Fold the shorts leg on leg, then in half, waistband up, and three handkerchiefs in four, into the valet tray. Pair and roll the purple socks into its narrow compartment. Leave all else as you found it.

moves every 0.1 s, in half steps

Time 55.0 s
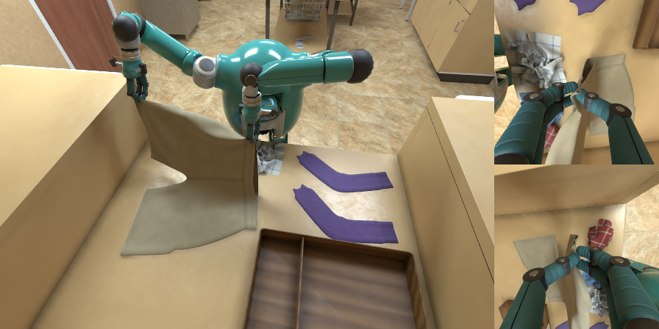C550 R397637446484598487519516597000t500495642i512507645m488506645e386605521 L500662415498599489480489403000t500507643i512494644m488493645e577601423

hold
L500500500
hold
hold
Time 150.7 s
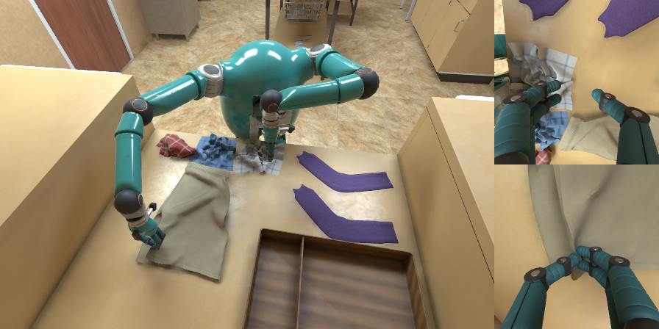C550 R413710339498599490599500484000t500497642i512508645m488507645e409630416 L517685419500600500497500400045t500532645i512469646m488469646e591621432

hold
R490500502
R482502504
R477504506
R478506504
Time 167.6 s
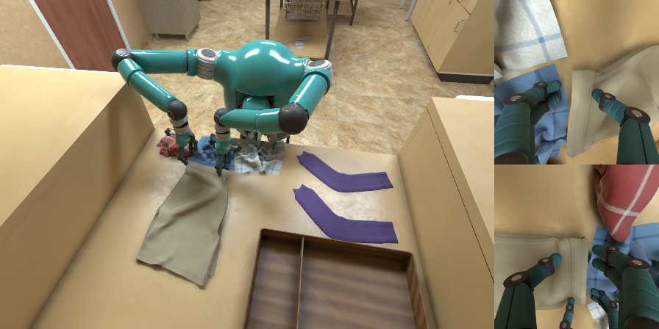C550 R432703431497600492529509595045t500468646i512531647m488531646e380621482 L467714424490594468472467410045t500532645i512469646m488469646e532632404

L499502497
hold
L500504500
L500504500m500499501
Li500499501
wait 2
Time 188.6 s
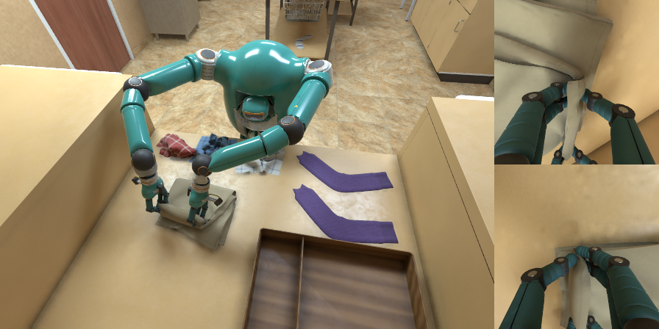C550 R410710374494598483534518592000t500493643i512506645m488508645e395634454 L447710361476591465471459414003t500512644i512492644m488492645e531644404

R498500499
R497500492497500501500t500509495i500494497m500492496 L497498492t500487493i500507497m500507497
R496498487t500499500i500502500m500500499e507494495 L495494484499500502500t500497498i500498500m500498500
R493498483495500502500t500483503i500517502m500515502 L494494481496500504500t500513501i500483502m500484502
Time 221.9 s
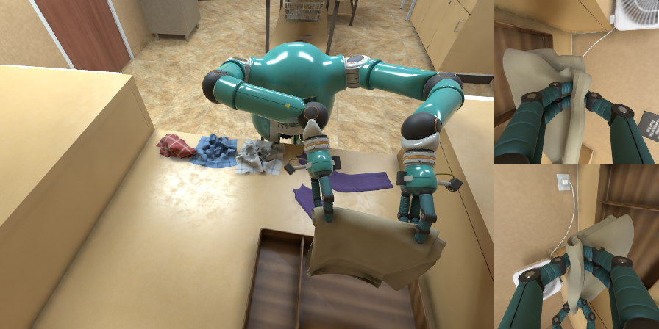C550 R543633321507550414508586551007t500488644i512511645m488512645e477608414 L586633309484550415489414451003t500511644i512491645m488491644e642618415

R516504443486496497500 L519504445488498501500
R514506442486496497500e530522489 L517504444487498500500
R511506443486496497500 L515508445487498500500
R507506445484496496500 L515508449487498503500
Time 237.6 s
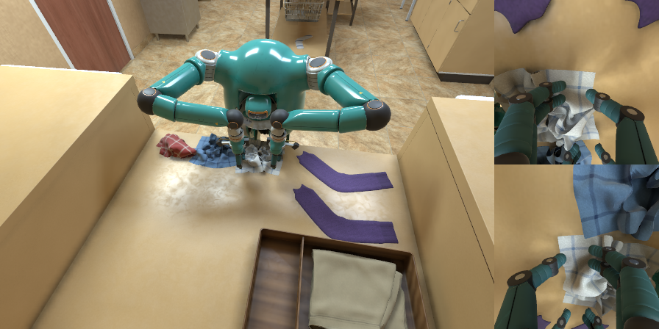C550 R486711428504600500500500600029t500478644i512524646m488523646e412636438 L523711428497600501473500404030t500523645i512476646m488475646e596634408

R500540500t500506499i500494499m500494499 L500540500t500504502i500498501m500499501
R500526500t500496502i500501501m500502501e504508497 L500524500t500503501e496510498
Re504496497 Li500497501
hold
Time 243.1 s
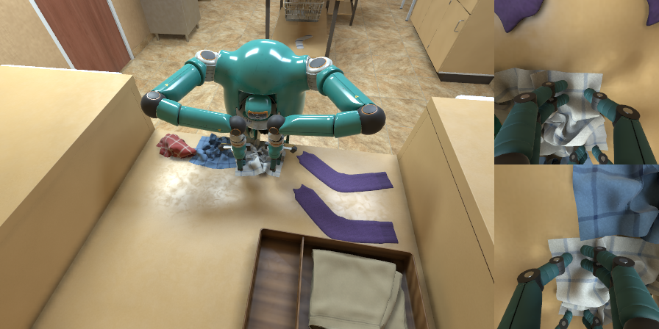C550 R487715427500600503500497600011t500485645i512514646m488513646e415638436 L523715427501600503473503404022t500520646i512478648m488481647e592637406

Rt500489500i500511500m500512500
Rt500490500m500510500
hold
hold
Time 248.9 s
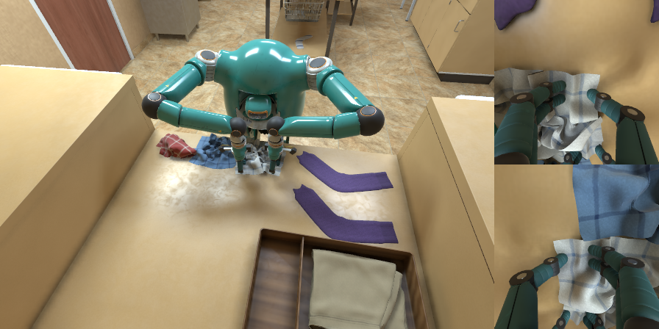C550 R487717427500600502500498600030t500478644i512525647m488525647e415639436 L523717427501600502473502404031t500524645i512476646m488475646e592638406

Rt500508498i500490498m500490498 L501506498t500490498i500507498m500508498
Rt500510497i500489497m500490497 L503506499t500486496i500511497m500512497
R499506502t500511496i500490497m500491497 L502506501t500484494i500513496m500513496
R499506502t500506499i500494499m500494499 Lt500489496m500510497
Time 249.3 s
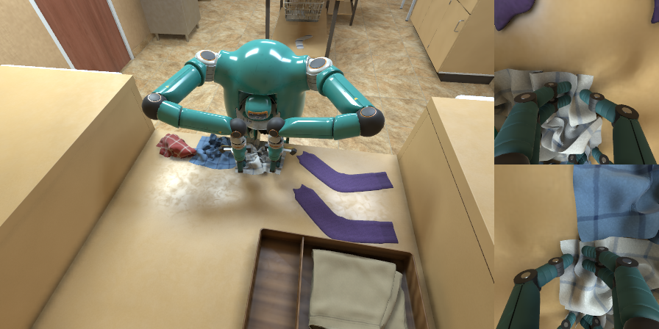C550 R487717427500600503500497600012t500486642i512515644m488515644e415640436 L523717427501600502473502404011t500513642i512485644m488485644e592639406

Rt500500501i500499500m500498500 L500504500t500511504i500493503m500493503
R501504498t500497503i500501502m500501502 L500506500i500490504m500490504
R500500500i500502502 L500500500t500513505m500490504
Lt500509504i500492503m500492503
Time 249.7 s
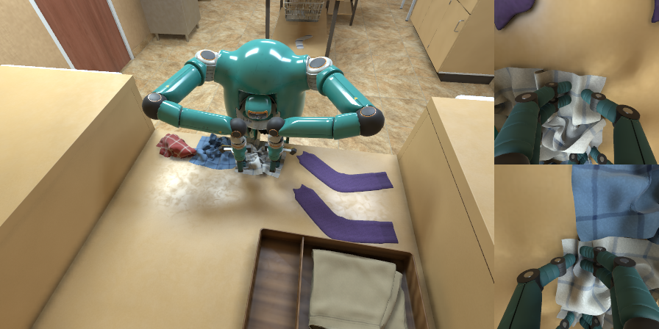C550 R487717427500600503500497600006t500489642i512512645m488513645e415640436 L523717427501600502473502404016t500517643i512484645m488484645e592639406

Rt500499501i500500501m500500501 Lt500508503i500493502m500493502
Ri500499500m500499500 Li500494502m500494502
Lt500507503
Rt500499501 Lt500507502
hold
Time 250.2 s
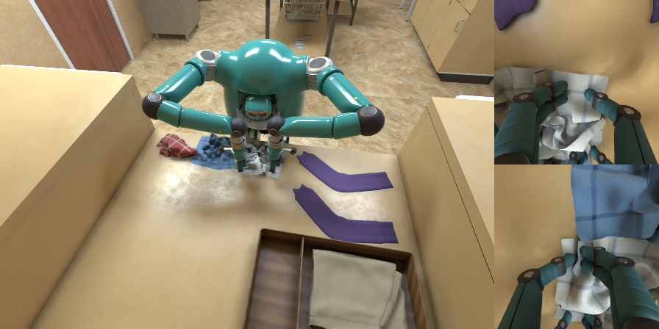C550 R487717427500600503500497600006t500489643i512512645m488512645e415640436 L523717427501600502473502404024t500520645i512479647m488479647e592638406

Rt500498502i500501501m500501501 Lt500506502i500498501
Rt500497502
Lm500498501
Li500499501
R499506497 L501508498505500498500
R499506497502500501500 L501508498508500497500m500499501
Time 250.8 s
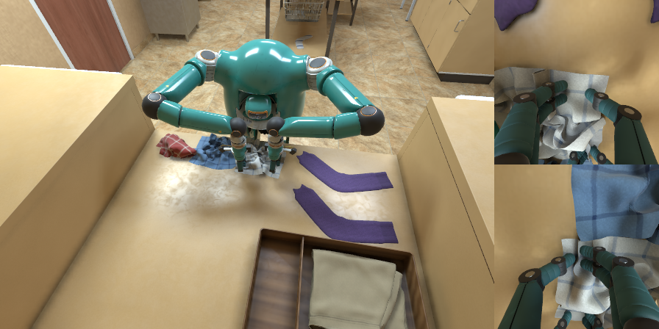C550 R487717427500600503500497600006t500489644i512512646m488513646e415639436 L523716427501600504473504404026t500521645i512478648m488478648e592638406

L501508498508500497500m500500499
R498508499t500496502i500501501 Lt500502501i500502499m500503499
Rt500495502i500502501m500502501 L501508498t500496499i500506498m500506498
R498506499502500501500i500503501 Lt500492498i500509497m500508498
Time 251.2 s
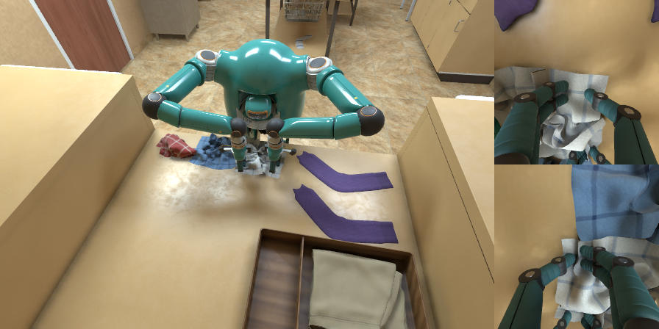C550 R487717427500600503500497600006t500489644i512513646m488513646e416640436 L523716427502600506473506404020t500519645i512481647m488481646e592639406

Rt500494502m500503501 L502506501t500497501i500503500m500503500
Rt500496502i500501501m500501501 L502504501504500500500t500497499i500503499m500503499
R500508500503500499500t500495502i500501501m500501501 L502504501505500498500t500490496i500509497m500509497
Rt500498502i500499501m500499501 L502508501t500481491i500516494m500516494
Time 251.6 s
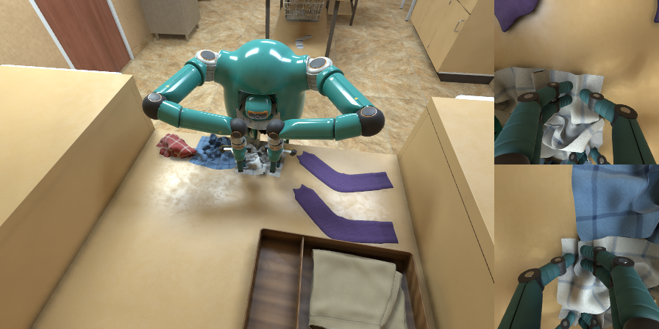C550 R487717427500600505500495600007t500488644i512513646m488513646e416640436 L523717427502600508473508404004t500510642i512489644m488489644e592639406

Rt500502500i500497499m500497499 L500506500503500499500t500483492i500515494m500515494
R500506500t500509497i500492497m500492497 L498502499503500499500t500488495i500511496m500511496
R500506500502500501500t500516493i500486494m500486494 L500504500503500499500i500510496
R499506502t500517491i500485493m500485493 Lt500489495m500509497
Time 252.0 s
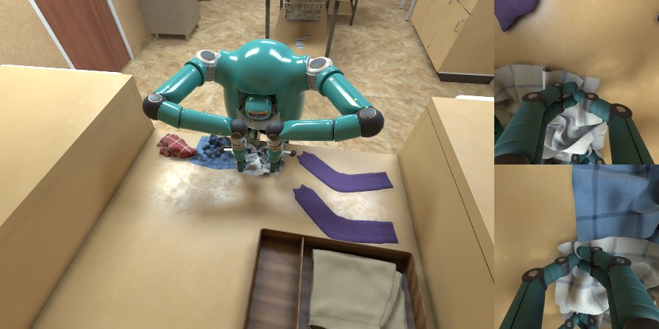C550 R487717427500600505500495600000t500495642i512507644m488507644e416640436 L523717427503600510473510404000t500504640i512493643m488494643e592640406

Rt500515492i500487494m500487494 L500506500i500511496
R500506500m500488495
Ri500488495 L500508500t500489494m500510496
R498508499 Lt500488494i500512495
hold
Rm500488495 L500508500
Lm500510496
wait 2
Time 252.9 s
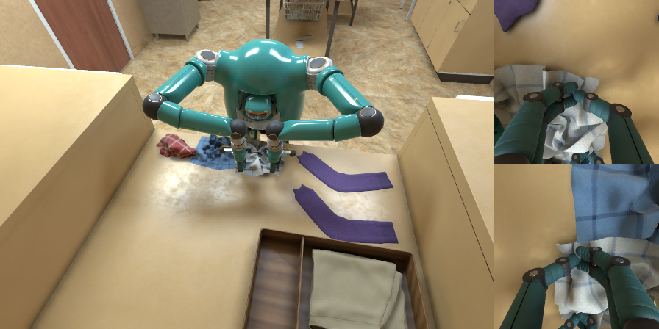C550 R487717427500600505500495600000t500496642i512507644m488506644e416640436 L523717427503599510473510404000t500504641i512494644m488495643e592640406

R498494499 L501494498
R498480499 L502480496
R499466497497504501500t500515492i500487494 L502468492t500487494m500510496
R496462498497510501500m500488494 L502464492496498503500i500512495m500511496
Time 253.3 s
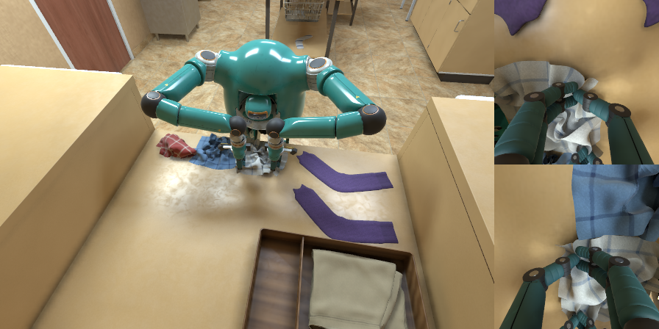C550 R486713426500600504502496600000t500496642i512506644m488506644e415638436 L523713426503600509473510404000t500504641i512494644m488495644e593637406

R493462496496512500500 L504464488495494502500t500487493m500511495
R489464495496512500500m500487494 L504464484493494501500t500486493i500513494m500512495
R483466494497512501500 L504464479493496501500t500486492i500513494
R479468492497512501500 L506466476492496503500
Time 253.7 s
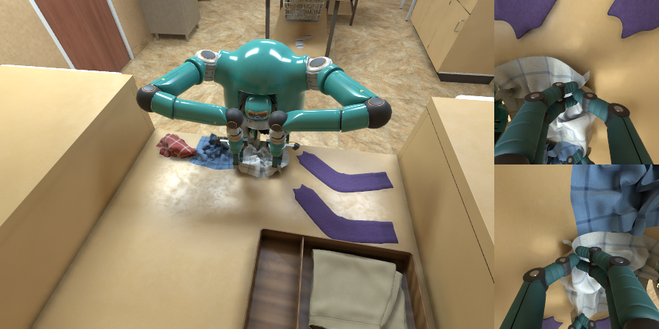C550 R484705425500600501511499599000t500496642i512506644m488506644e412633438 L524705422501600504477504403000t500504642i512494645m488496644e596632408

R478470491497512501500 L508470475495496502500t500486492i500514494m500512494
R481476493497510501500 L506476479495496502500
R488486494498506499500 L503486486
Lt500485492m500512494
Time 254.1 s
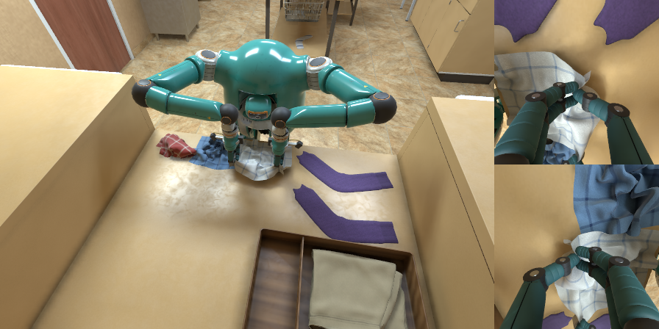C550 R480700424500600500517500598000t500496642i512506644m488506644e409629441 L525700418500600500479500402000t500504642i512495645m488496644e599629410

Li500514493
hold
Lm500513494
hold
R499502502
hold
Li500515493
hold
Lt500484491
hold
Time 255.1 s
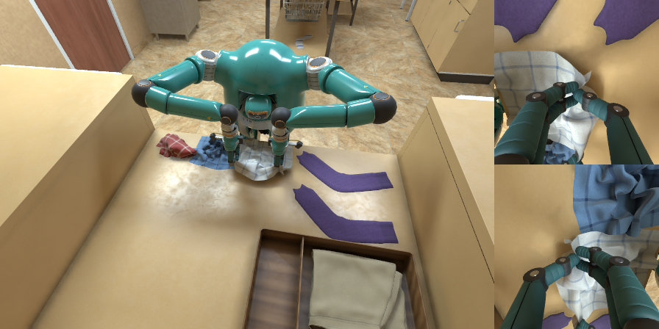C550 R480700424500600500517500598000t500496642i512506644m488506644e409630441 L525700418500600501479500402000t500504642i512495645m488496645e599629409

R497490496497502501500 L502490492497500501500
R495470488495502502500 L502470479495500502500
R491454482490502502500 L502452470492500503500
R488448480490502502500e493462514 L499446466490500502500
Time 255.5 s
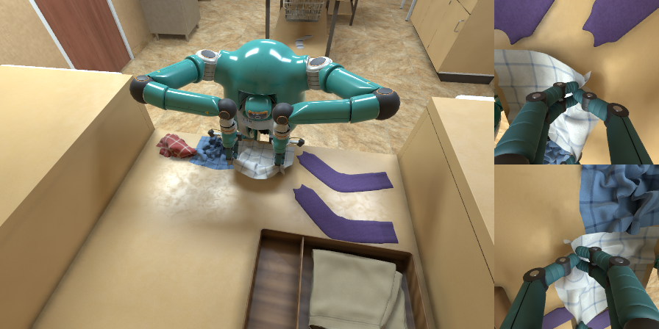C550 R479694421499600495519505598000t500496642i512506644m488506644e408626442 L525693413498600496479496402000t500503642i512495645m488496645e600626411

R486442479489502504500 L497444467488500501500e506464510
R483440480487502503500 L497440467487500503500
R483436480487502503500 L497436470487500503500
R482436482487502503500 L497434471487500503500
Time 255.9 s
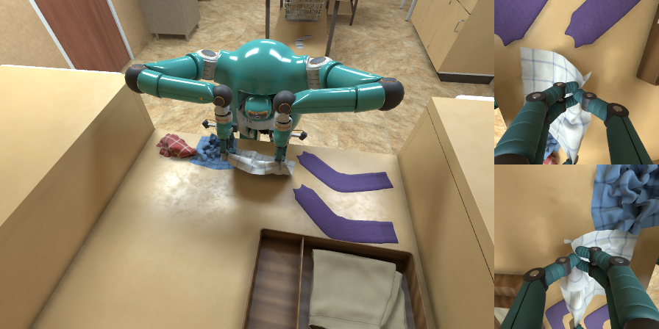C550 R475680416497599486520515597000t500496642i512506644m488506644e406618446 L525680406497599487479486403000t500503642i512495645m488496645e602619413

R480432481487502503500 L493432474486500502500
R480428483485502503500 L489428477485500503500m500513493
R477426484485500503500 L485426481485500503500
R476426486485500503500e489462530 L483426485485498503500
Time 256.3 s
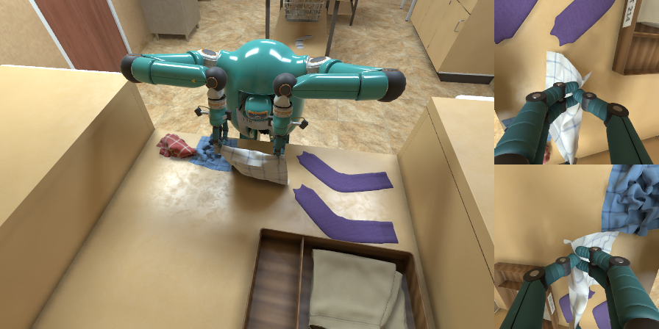C550 R470664413495597475520525595000t500496642i512506644m488506645e404611451 L522664401494597476479475405000t500503642i512495645m488496645e601612415

R475432487485500503500 L480430487486500502500
R471438492485500503500 L476438490485500503500e478466507
R464450495487500503500 L471450494487500503500e475468505
R457458501492500503500 L462458499492500503500
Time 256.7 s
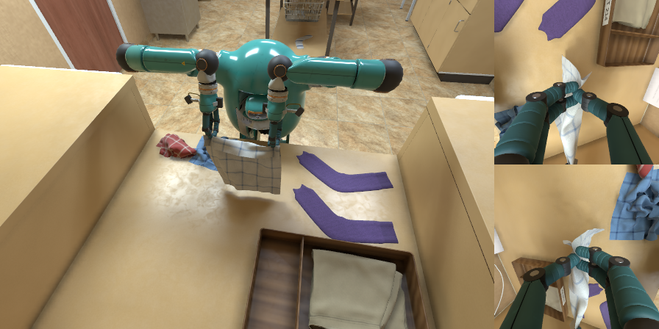C550 R463652411493594466520535592000t500496642i512506644m488506645e400605459 L517652399493594467480466408000t500503642i512495645m488496645e596605416

R450468506495500502500 L455466504495500502500
R444476508 L450476506496500500500
R454482506497500501500 L459482506496500500500
R479492503 L479492503
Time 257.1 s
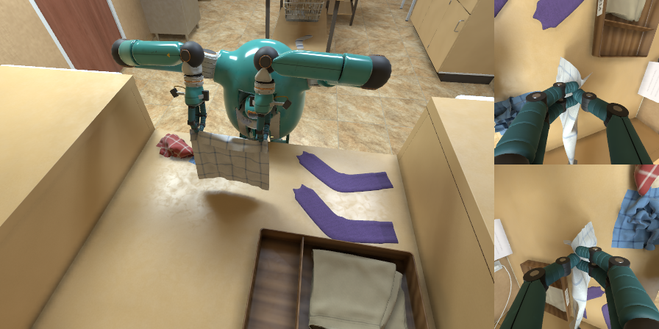C550 R454647412492593464520537591000t500496642i512506644m488506645e393605467 L508647400492593464480463409000t500503642i512495645m488496645e587602415

hold
R503500499
hold
hold
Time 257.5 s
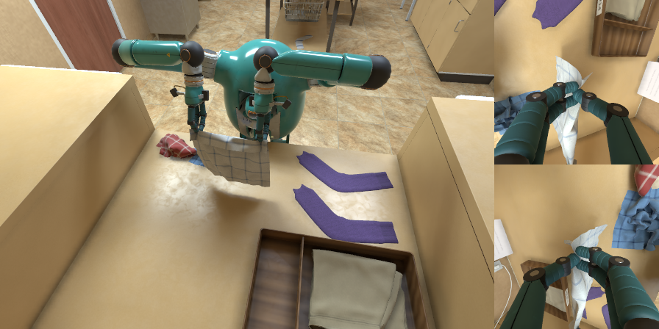C550 R453647412492593463519538591000t500496642i512506644m488506645e393605468 L507647400492593464480463409000t500503642i512495645m488496645e586602415

hold
R498498499
hold
hold
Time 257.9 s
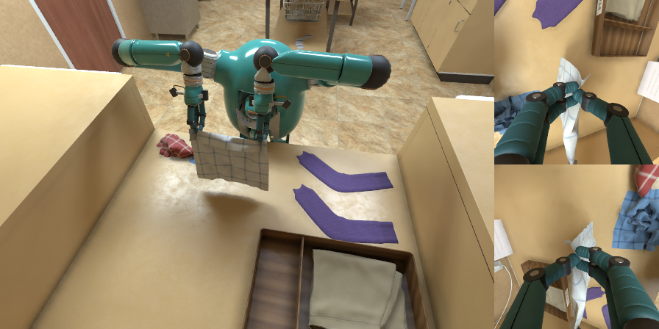C550 R453647412492593463519538591000t500496642i512506644m488506645e393605468 L507647400492593464480463409000t500503642i512495645m488496645e586602415

hold
hold
hold
hold
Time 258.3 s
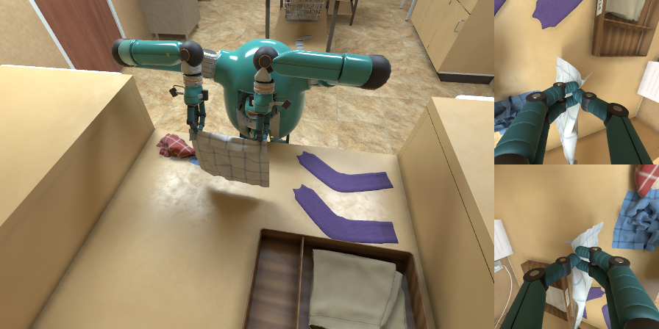C550 R453647412492593463519538591000t500496642i512506644m488506645e393605468 L507647400492593464480463409000t500503642i512495645m488496645e586602415

hold
hold
hold
hold
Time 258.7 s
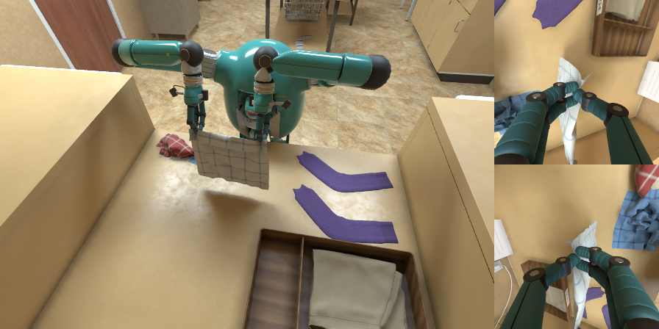C550 R453647412492593463519538591000t500496642i512506644m488506645e393605468 L507647400492593464480463409000t500503642i512495645m488496645e586602415

hold
hold
hold
hold
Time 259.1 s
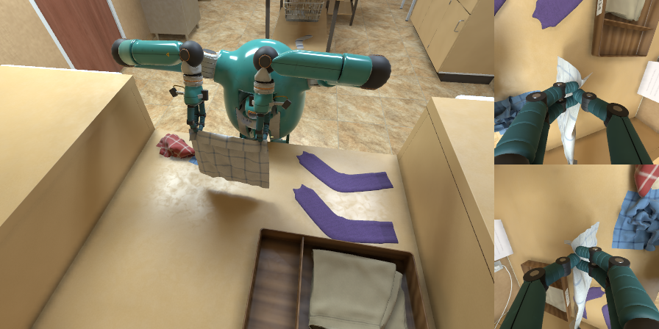C550 R453647412492593463519538591000t500496642i512506644m488506645e393605468 L507647400492593464480463409000t500503642i512495645m488496645e586602415

hold
hold
hold
hold
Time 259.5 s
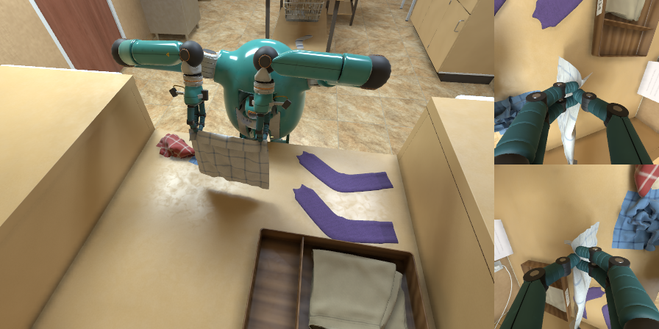C550 R453647412492593463519538591000t500496642i512506644m488506645e393605468 L507647400492593464480463409000t500503642i512495645m488496645e586602415

hold
hold
hold
hold
hold
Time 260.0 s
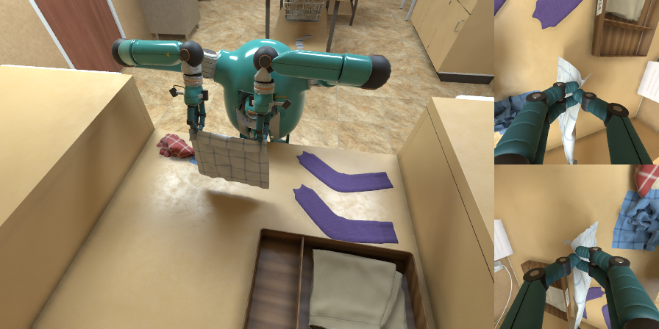C550 R453647412492593463519538591000t500496642i512506644m488506645e393605468 L507647400492593464480463409000t500503642i512495645m488496645e586602415

hold
hold
hold
hold
R499500497 L499500497
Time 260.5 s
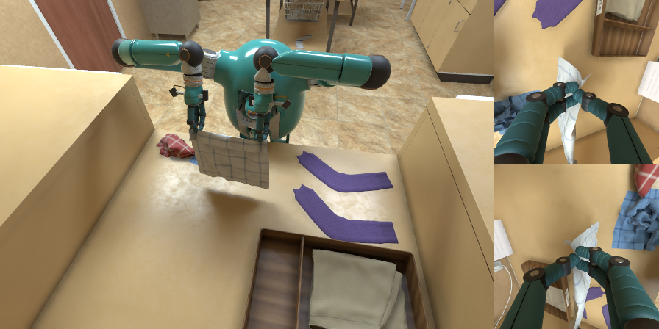C550 R453647412492593463519538591000t500496642i512506644m488506645e393605468 L507647400492593464480463409000t500503642i512495645m488496645e586602415

R494500486 L497500485
R489502472497500501500 L494502472497500501500
R487502464 L491502464
R487502464496500500500 L490502461497500501500
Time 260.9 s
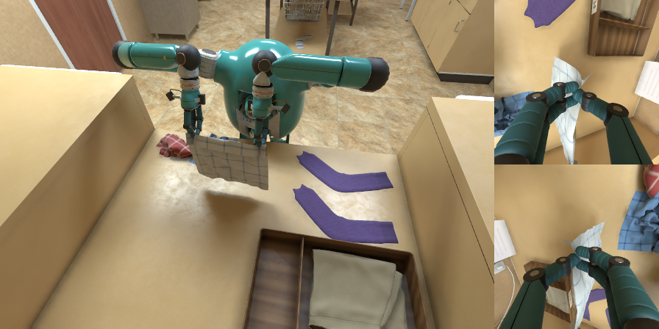C550 R451647406492592462519539590000t500496642i512506644m488506645e393607466 L506647394492592463480462410000t500503642i512495645m488496645e585603414

R488502462 L491502460497500501500
R487502460496500500500 L491504460496500500500
R488504458e505504489 L492504458
R488506458497500501500e507500490 L490504457497500501500
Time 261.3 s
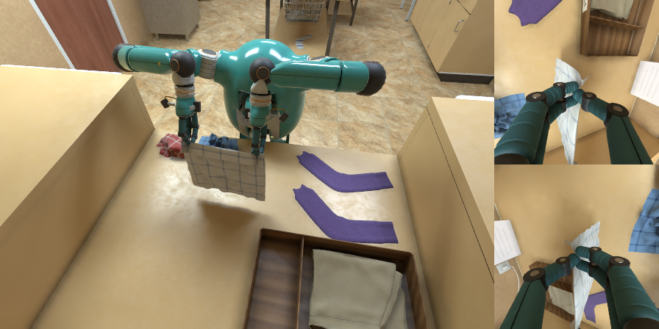C550 R448648397491591460519541589000t500496642i512506644m488506645e394608464 L504648385492592461481460410000t500503642i512495646m488496645e583605413

R489504456496500503500 L491504455496500503500
R488502453495500502500 L490504453
R487508446 L490508445497500501500
R487508442 L487508442
